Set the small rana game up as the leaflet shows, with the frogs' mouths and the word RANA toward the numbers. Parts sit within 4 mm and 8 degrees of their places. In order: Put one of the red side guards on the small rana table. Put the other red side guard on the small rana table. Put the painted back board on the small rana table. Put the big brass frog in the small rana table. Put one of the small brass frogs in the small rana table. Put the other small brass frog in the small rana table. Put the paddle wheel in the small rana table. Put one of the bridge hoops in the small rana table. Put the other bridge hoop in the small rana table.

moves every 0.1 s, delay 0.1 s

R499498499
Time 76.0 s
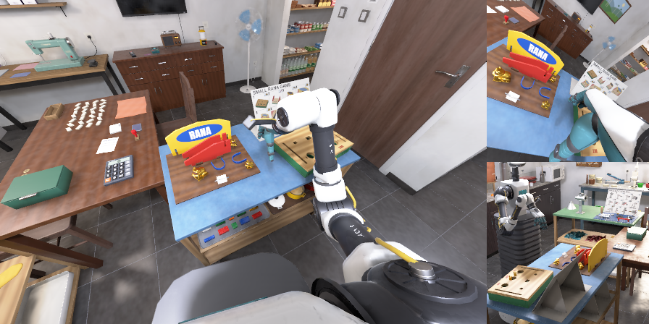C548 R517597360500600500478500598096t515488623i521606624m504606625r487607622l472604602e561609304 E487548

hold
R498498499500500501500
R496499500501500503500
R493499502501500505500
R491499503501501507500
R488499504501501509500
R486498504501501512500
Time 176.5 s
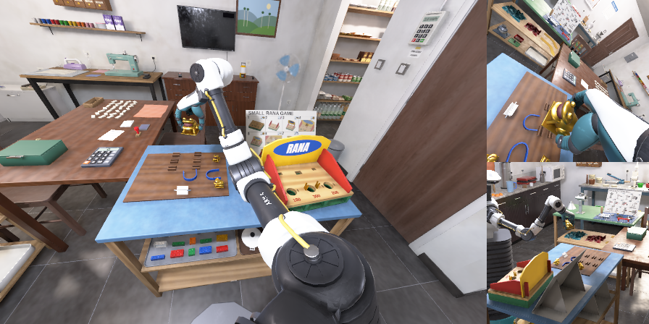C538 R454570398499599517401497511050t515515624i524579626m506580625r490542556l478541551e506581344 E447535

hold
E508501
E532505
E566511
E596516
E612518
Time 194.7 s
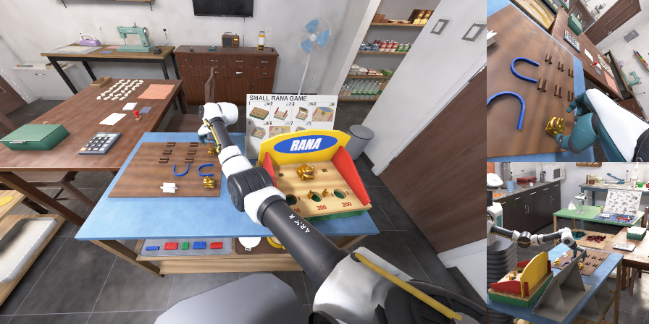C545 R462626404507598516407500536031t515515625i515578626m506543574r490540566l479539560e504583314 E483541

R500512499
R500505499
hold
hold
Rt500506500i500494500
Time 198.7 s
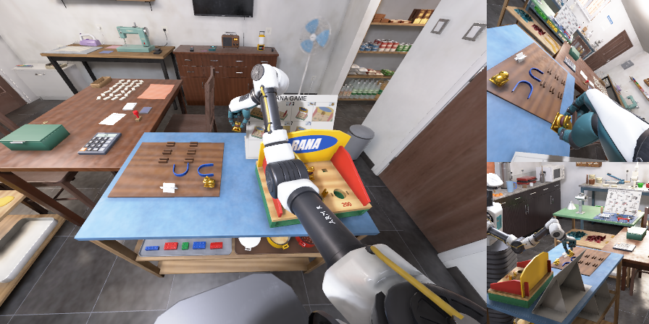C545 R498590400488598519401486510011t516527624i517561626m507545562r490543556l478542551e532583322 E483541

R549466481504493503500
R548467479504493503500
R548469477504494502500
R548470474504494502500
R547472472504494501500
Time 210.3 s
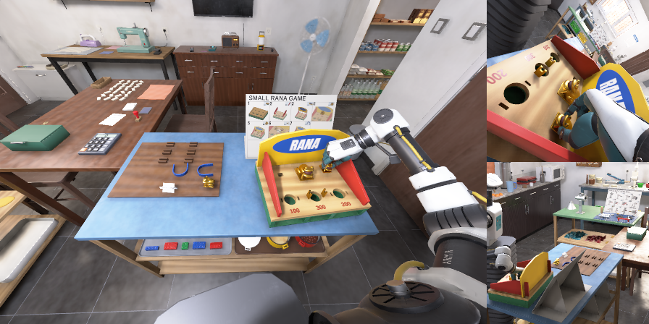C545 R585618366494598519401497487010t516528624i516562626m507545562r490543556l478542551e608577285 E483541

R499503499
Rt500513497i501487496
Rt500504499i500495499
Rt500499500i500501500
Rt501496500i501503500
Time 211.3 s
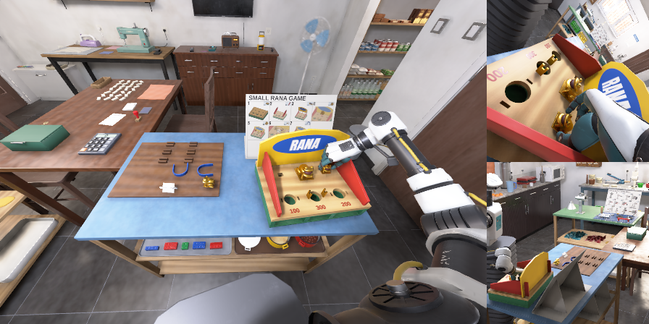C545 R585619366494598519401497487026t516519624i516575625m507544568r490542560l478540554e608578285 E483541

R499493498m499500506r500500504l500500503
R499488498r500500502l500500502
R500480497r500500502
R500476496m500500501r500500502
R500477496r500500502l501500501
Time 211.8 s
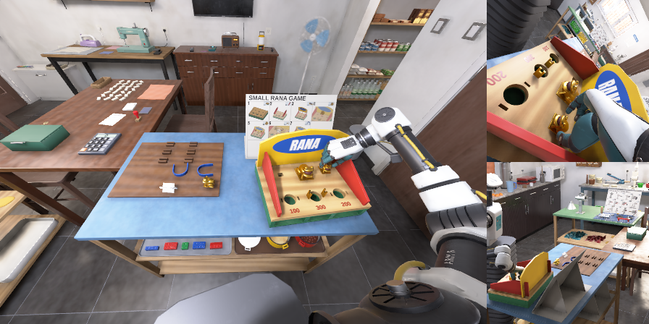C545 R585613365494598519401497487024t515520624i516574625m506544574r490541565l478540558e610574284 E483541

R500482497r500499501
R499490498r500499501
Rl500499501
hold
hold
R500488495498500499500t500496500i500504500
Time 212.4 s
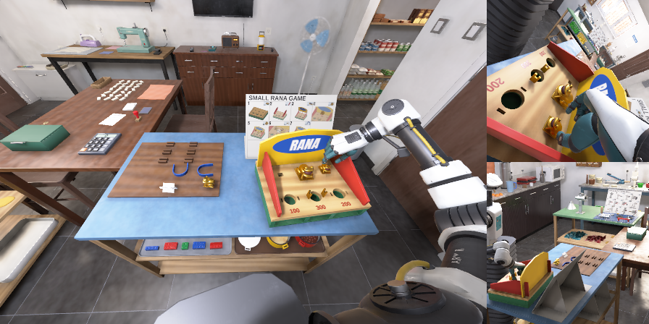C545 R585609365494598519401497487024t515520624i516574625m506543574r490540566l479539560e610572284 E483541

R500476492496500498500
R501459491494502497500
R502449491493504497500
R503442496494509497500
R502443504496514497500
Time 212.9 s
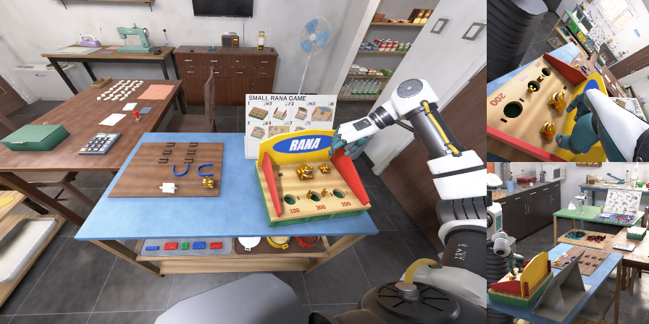C545 R587591362499599511400500492030t515516624i516578625m506544574r490540566l479539560e609568288 E483541

R498450513500518498500
R495460520503519499500
R492470525504520500500
R489476529505520501500
R485482531506520501500
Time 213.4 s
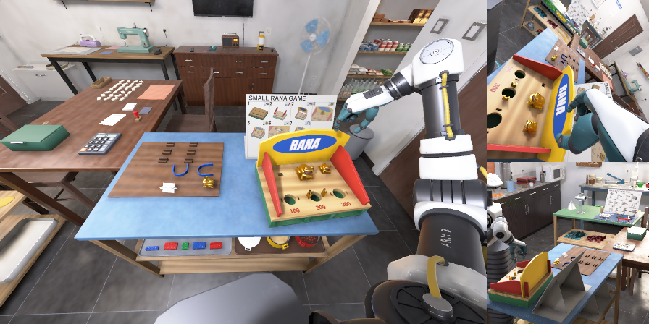C545 R585573372504599513403500524030t515516624i516578625m506544574r490540566l479539560e601570299 E483541

R482485533506520501500
R479488533506520500500
R476491534506520500500
R473495533506521498500
R470499531505521498500
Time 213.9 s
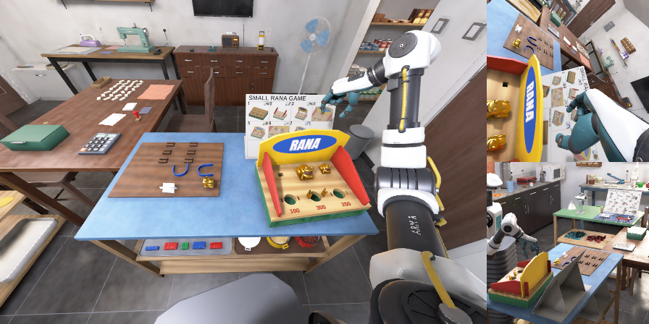C545 R576568389508598519416496555030t515516624i516578625m506544574r490540566l479539560e586575311 E483541

R468501526505520497500
R468503520504517497500
R474503513503513497500
R482502507502509497500
R491500502501505498500
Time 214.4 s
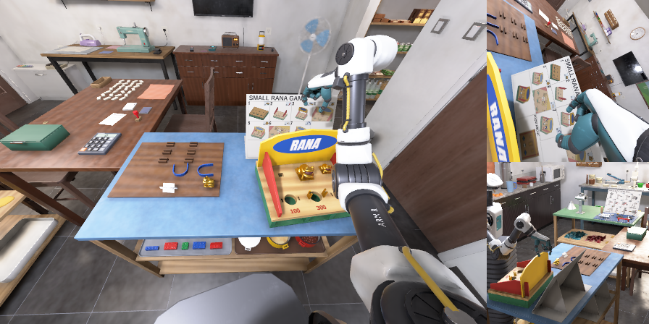C545 R563569399517596521433496574030t515516624i516578625m506544574r490540566l479539560e568581319 E483541

hold
hold
hold
B497502502
B489508509
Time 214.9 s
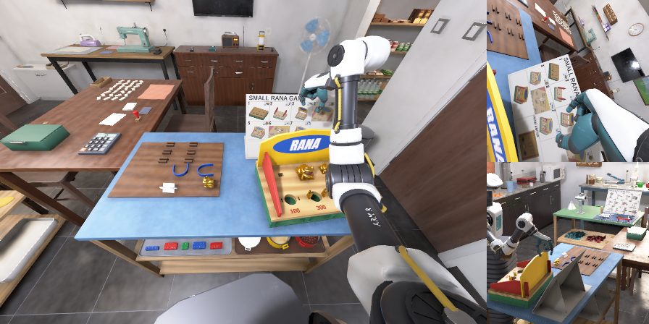C545 R563570399519596521434496575030t515516624i516578625m506544574r490540566l479539560e566581319 E483541

B478516519
B467524529
B458531537
B452535542
B449537544
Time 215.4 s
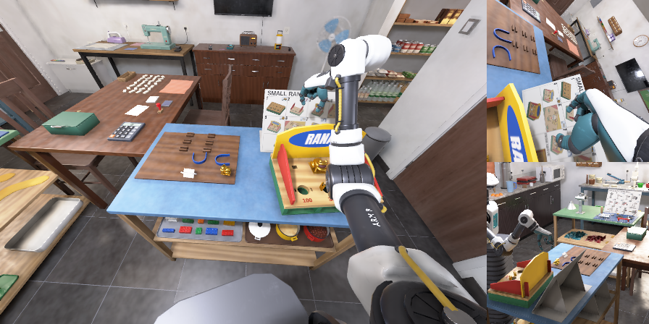C545 R562569398519596521434496575030t515516624i516578625m506544574r490540566l479539560e567581318 E483541

B449536543
B454532540
B461527534
B472521525
B483513515
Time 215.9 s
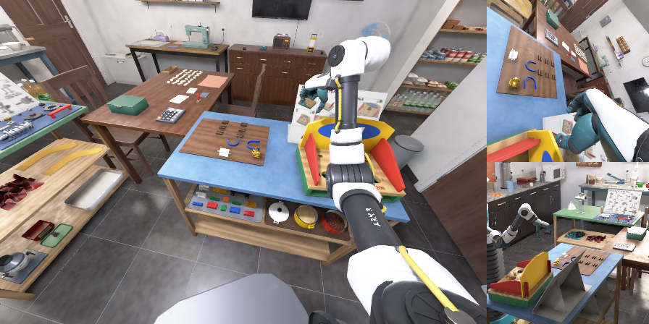C545 R563569400519596521434496575030t515516624i516578625m506544574r490540566l479539560e567581321 E483541

hold
hold
hold
hold
hold
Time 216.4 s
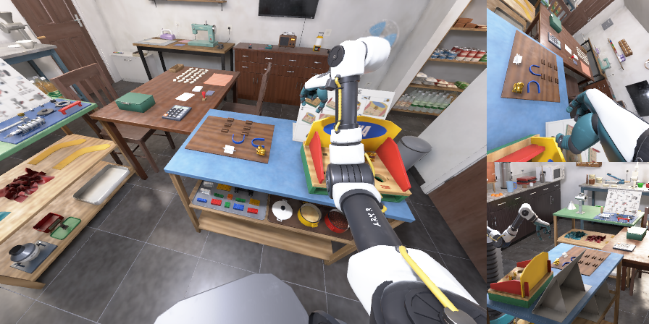C545 R563570399518596521434496575030t515516624i516578625m506544574r490540566l479539560e566581318 E483541

hold
hold
hold
R495503501500503500500
R489509503500507500500
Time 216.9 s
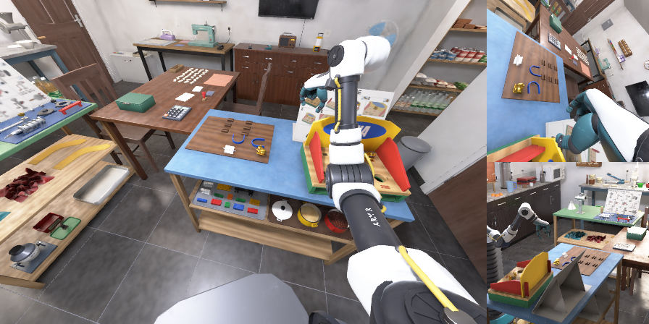C545 R562570399519596521435496576030t515516624i516578625m506544574r490540566l479539560e566582319 E483541

R481517506499512500500
R476524509498516499500
R472528510498518499500
R472530510499519499500
R472530509499519499500
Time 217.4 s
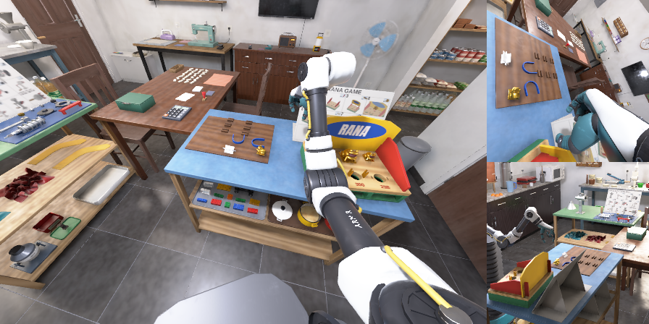C545 R552582403523596513456499590030t515516624i516578625m506544574r490540566l479539560e550589319 E483541

R472529509499519499500
R470529508499519498500
R470530507499520498500
R470530505499519498500
R470529504500519498500
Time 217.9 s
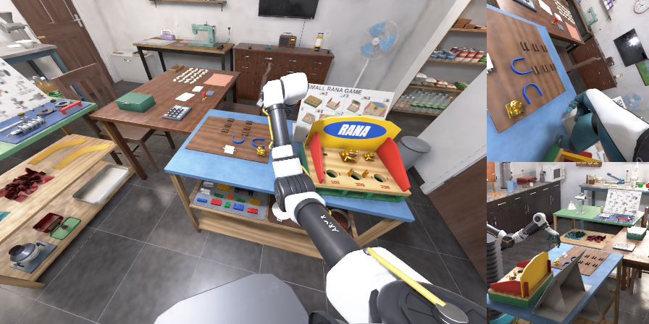C545 R539597407528596502487501599030t515516624i516578625m506544574r490540566l479539560e531594317 E483541

R469529502500519497500
R469528501500519496500
R470528499500519496500
R471527497501518497500
R476524496501515497500
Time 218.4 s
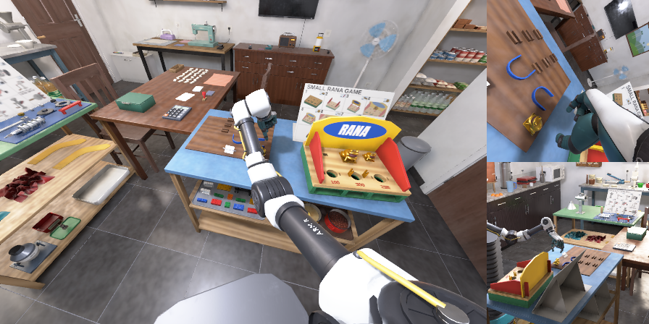C545 R524612408531595492519501598030t515516624i516578625m506544574r490540566l479539560e517593314 E483541

R482519496501511498500
R491514497501507498500
R497510497
R500506498
hold
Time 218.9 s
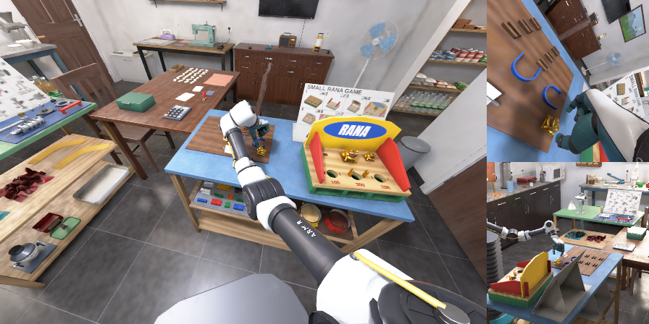C545 R520620407533594490530500595030t515516624i516578625m506544574r490540566l479539560e513594313 E483541

hold
hold
R502505499500503501500
R505513499500505501500
R506520498500505500500
R505521498
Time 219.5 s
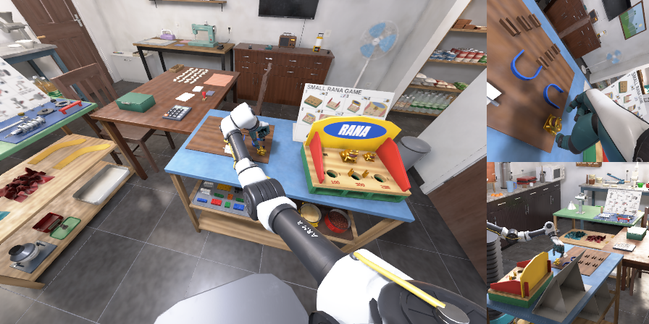C545 R521623407532594488534500594030t515516624i516578625m506544574r490540566l479539560e514594313 E483541

R503517498500501500500
R502512498
R500506498
hold
hold
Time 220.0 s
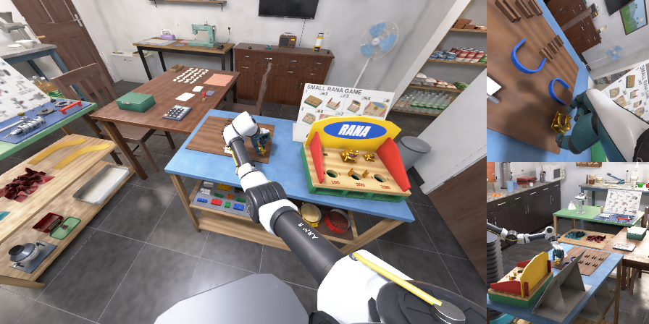C545 R523631407532594488535500594030t515516624i516578625m506544574r490540566l479539560e515596312 E483541

Rt500506500i500495500
hold
hold
Rt500504500i500496500
Rt500503500i500496500
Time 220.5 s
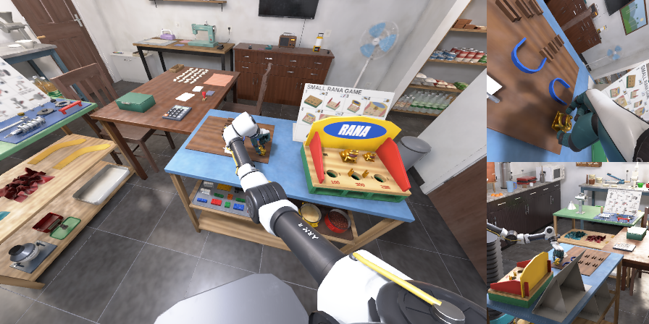C545 R523631407532594488535500594022t515522624i516573625m506544574r490540566l479539560e515596312 E483541

Ri499496500
Rt499503500i499496500
Rt500503500i500496500
Rt500504500i500495500
Rt500504500i500495500
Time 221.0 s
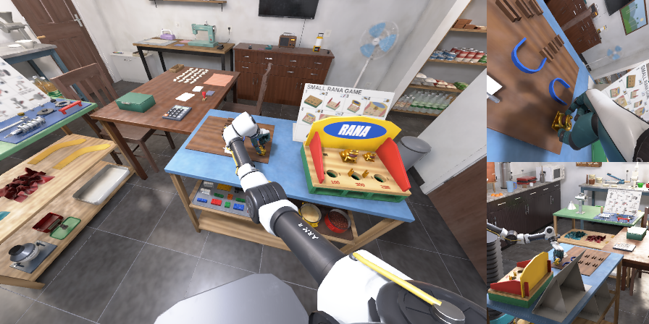C545 R523631407532594488535500594014t515526624i515567625m506543574r490540566l479539560e515596312 E483541

Rt500504500i500495500
Rt500504500i500499500
Rt500503499i500495499
Rt501509498i502489497m500500497r500500498l500501498
Rt501515495i502483494r500500497l501500497
Rt502516495i503483494m500500497
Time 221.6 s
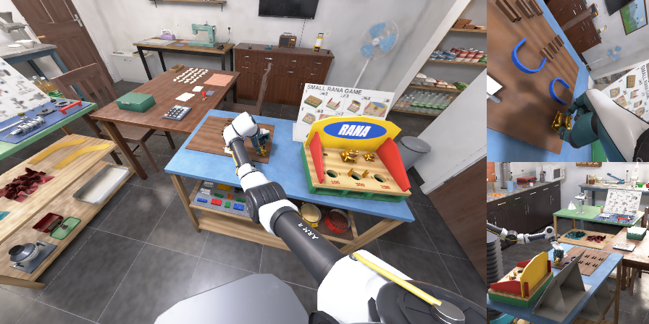C545 R523631407532594488535500594010t515529624i516564625m506544573r490540565l479539559e515596312 E483541

R500497498t501517495i502483495m500500497r500500497l501501497
R500494498m500500497r500500497l501500497
R500489499m500500497
R499483499m500500497r500500497l500500498
R499479499
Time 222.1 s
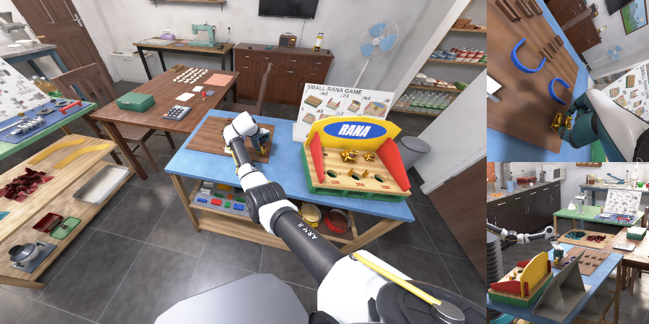C545 R523629406532594488535500594009t515529624i515563625m506544568r490540561l480539555e514595312 E483541

R499479498m500500497r500501497l500500498
R499482499
R499488499m500500497l500501498
Rm500501498r499501498
hold
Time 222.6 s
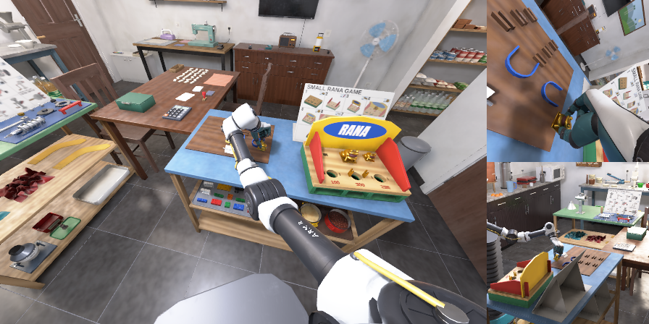C545 R523622406532594488535500594010t515529624i515563625m506544564r491541558l479540552e514594313 E483541

hold
R500492499499496500500m500501499r500502499l500501499
R502485499499492500500
R506476500498487500500
R511472500498483501500
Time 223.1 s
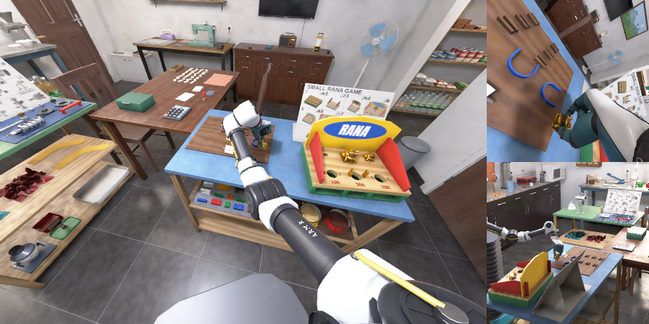C545 R523618407533594489527502596010t515529624i515563625m506546563r490543556l478542551e515594313 E483541

R519469502498480502500
R525471503498480502500
R530472504498480502500
R533473502498480503500
R535473498498479502500
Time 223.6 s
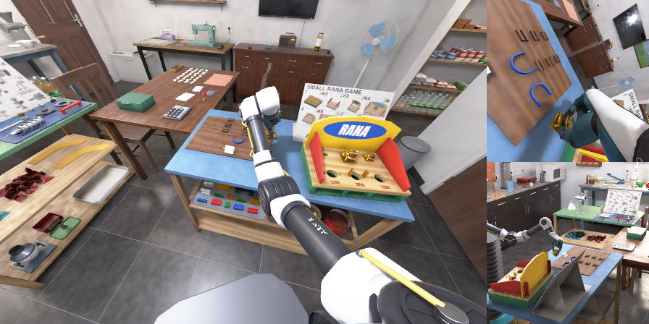C545 R536605409532595497493506600010t515529624i515563625m506546563r490543556l478542551e527594317 E483541

R534473494499479501500
R531473490499479500500
R529472488500480500500
R526470486501480499500
R524468485502480499500
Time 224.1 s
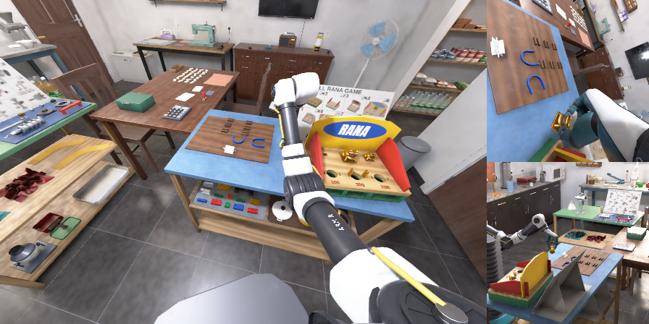C545 R550593405531595507460507591010t515529624i515563625m506546563r490543556l478542551e545592318 E483541

R522468484502479499500
R522469483502480499500
R525471481502480499500
R528476480501480498500
R533483478499480496500
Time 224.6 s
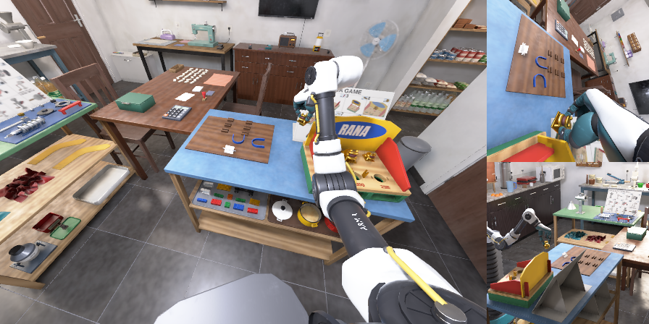C545 R562580398529593521432505573010t515529624i515563625m506546563r490543556l478542551e564588317 E483541

R537490476497480495500
R540499476496481494500
R541507478495481495500
R538517483495481497500
R535526488495480499500
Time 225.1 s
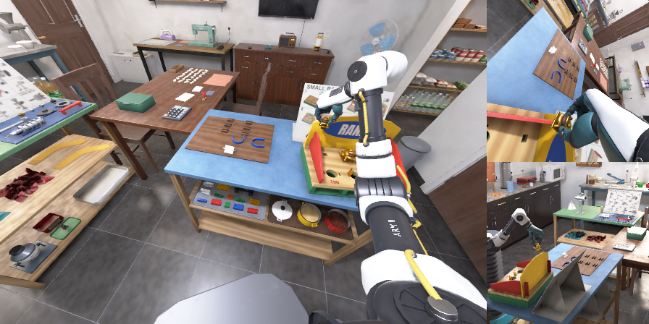C545 R581581388530592525413516546010t515529624i515563625m506546563r490543556l478542551e587582307 E483541

R530537494496481501500
R526545499498481503500
R521549502500484505500
R517547503502487506500
R512539502503491505500
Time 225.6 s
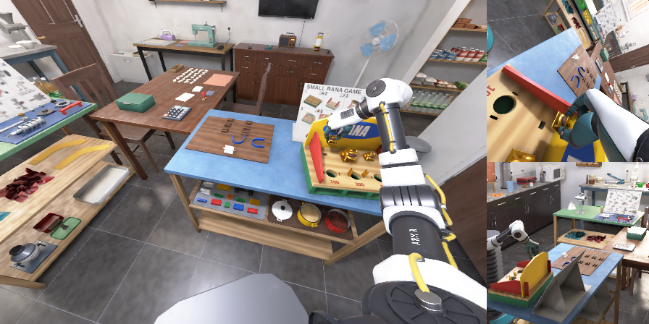C545 R592603388517594529403512519010t515529624i515563625m506546563r490543556l478542551e594582300 E483541

R507528501502495503500
R502517499501498501500
R499511498
R499505498
R499501499
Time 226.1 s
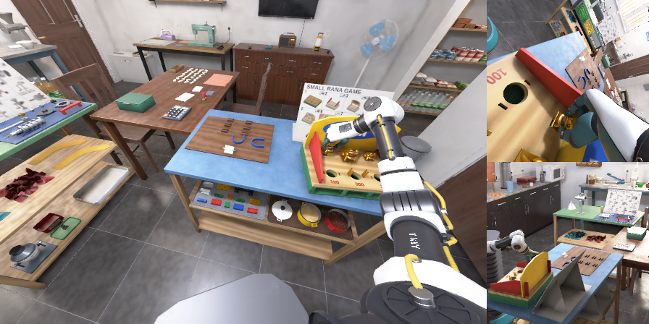C545 R594613389513594531401509514010t515529624i515563625m506546563r490543556l478542551e595584299 E483541

hold
R499498498
hold
hold
hold
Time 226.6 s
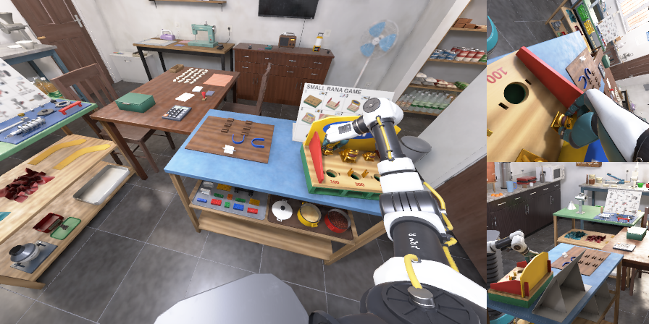C545 R594613389513594531401509515010t515529624i515563625m506546563r490543556l478542551e595584299 E483541

hold
R500500500501499500500
R500502501
R499504501
R499503499501500500500
R499503498
R500502498
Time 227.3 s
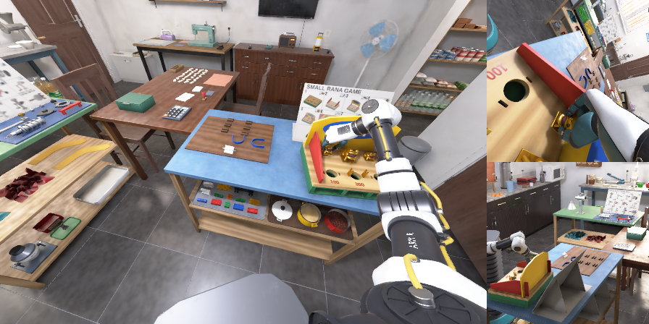C545 R594615390512594533401508514010t515529624i515563625m506546563r490543556l478542551e595585299 E483541

R499502498
hold
hold
hold
R500498499
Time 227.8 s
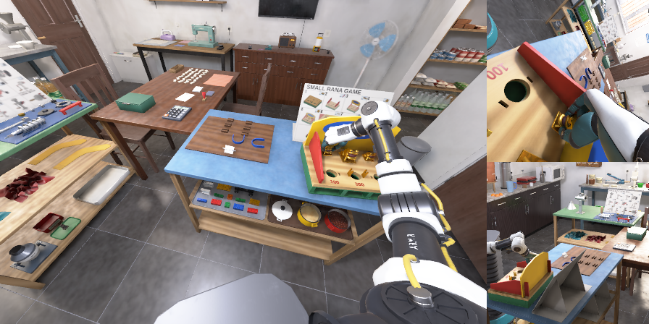C545 R594616390513593533401508514010t514529624i515563626m506546563r490543556l478542551e595585299 E483541

R500495499
R500493499
R499492498
R499492497
hold
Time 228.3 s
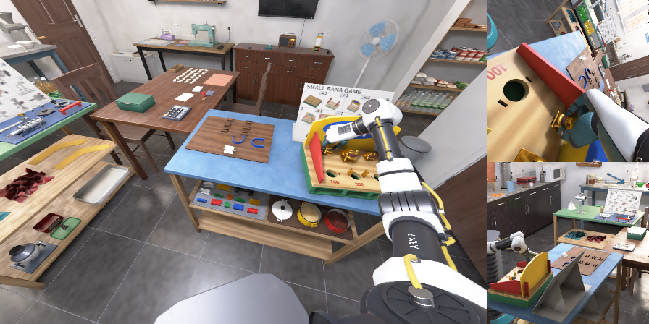C545 R594614390512594533401508514010t515529624i515563626m506546563r490543556l478542551e595584299 E483541

hold
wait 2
R499497499
R499499499
R499501500500500501500
R499504500
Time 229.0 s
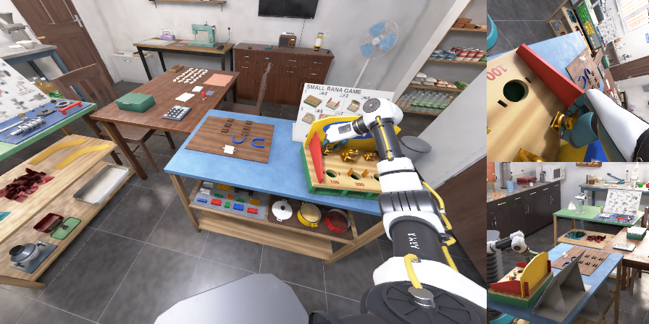C545 R594614390512594533401508514010t515529624i515563626m506546563r490543556l478542551e594584299 E483541

R499504499
R499503498
hold
hold
hold
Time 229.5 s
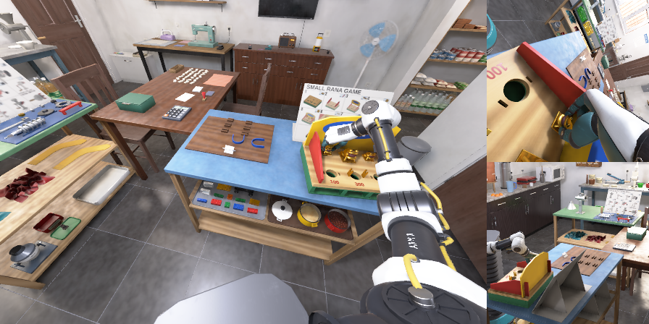C545 R594615390512594533401507514010t515529624i515563626m506546563r490543556l478542551e594585300 E483541

R500498499
R500496499
R499493499
R499492498
R499492498
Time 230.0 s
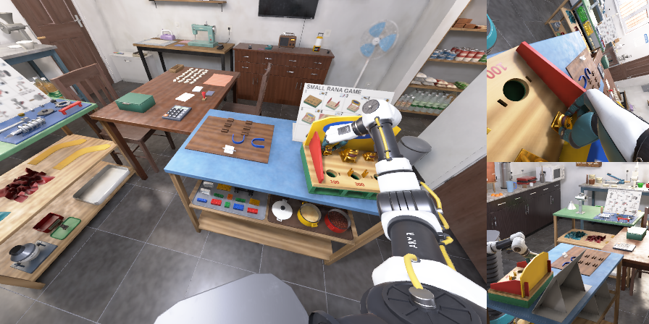C545 R594615390511594533401507514010t515529624i515563626m506546563r490543556l478542551e594584299 E483541

hold
R499496498
hold
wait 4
R498498498
hold
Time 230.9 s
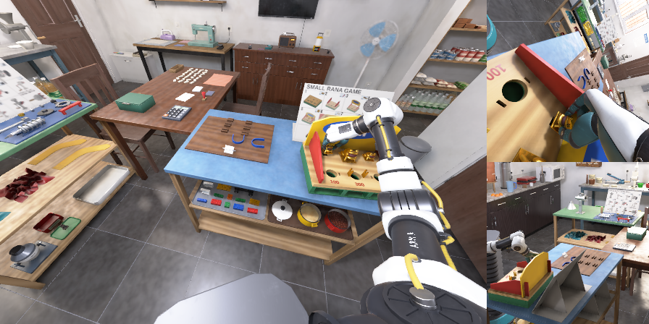C545 R594613390512594533401507514010t515529624i515563626m506546563r490543556l478542551e594584299 E483541

hold
hold
R499499497501500499500
R499501495
R500502495
R500502497501501500500
